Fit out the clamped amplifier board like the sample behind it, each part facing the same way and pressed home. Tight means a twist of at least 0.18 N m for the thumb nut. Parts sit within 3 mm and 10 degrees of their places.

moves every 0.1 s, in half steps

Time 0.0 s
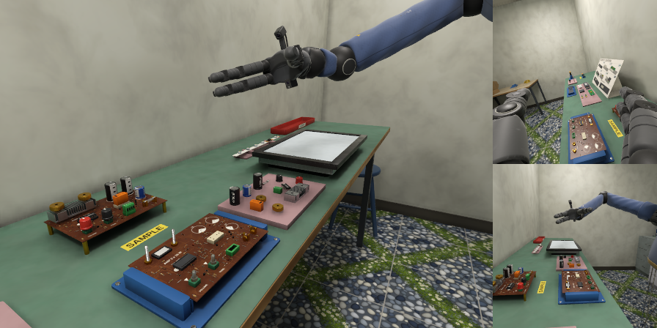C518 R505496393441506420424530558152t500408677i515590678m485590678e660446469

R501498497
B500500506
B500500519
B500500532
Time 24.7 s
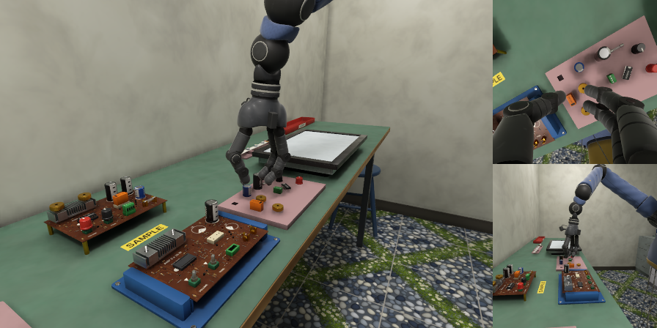C518 R508555403493600502592506539031t500473676i515526678m485526678e601410436

R513526518492526479500
R507514508497512488500
hold
hold
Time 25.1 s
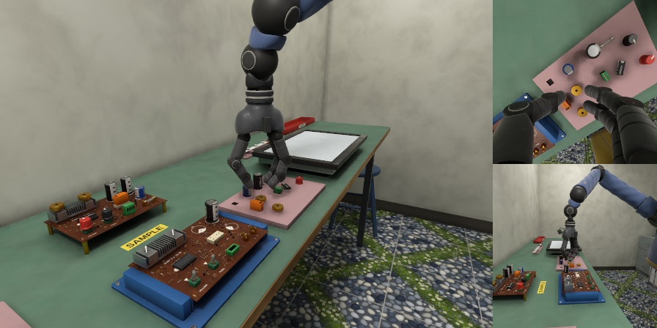C518 R509557405500600500595500531031t500473676i515526678m485526678e598414437

R501498497
R501502497
R501514497
R501526495
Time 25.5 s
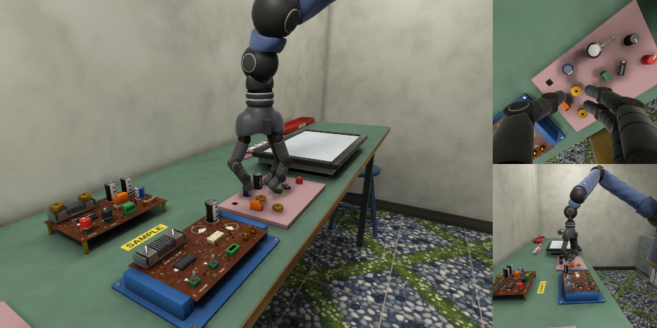C518 R509560405500600500595500532031t500473676i515526678m485526678e597415438

R501534495
R501532497
R501526497
R501516497e496526516
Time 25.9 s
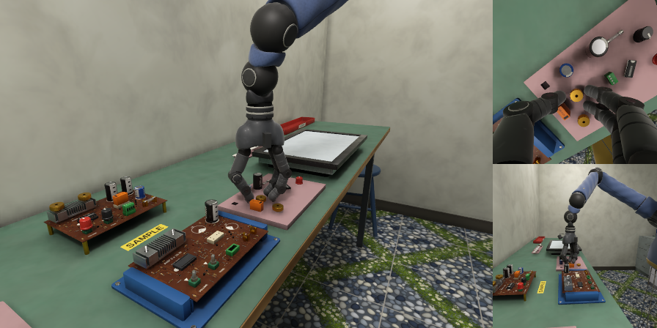C518 R509566404500600500595500532031t500473676i515526678m485526678e594419439

Re500522516
hold
hold
R500498496t500504500i500497500m500497500
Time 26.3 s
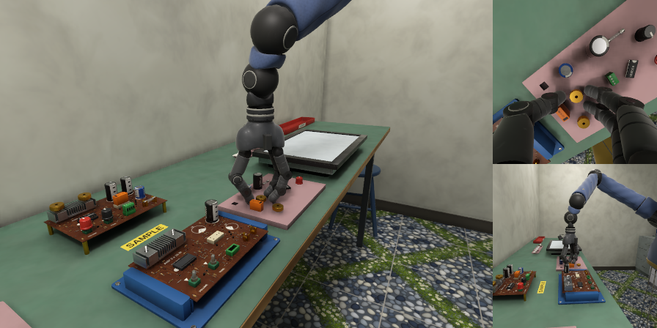C518 R509567404500600500595500532031t500473676i515526678m485526678e595421441

Rt500505500i500496500m500496500
hold
Rt500505500i500496500m500496500
Rt500505500i500496500m500496500
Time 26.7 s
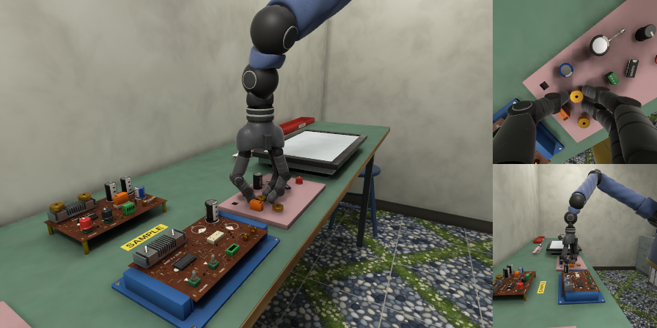C518 R509567404500600500595500532020t500479676i515521678m485522678e594421441

Ri500496500m500496500
Rt500499500i500501500m500496500
Rt500499500i500501500m500496500
Rm500496500
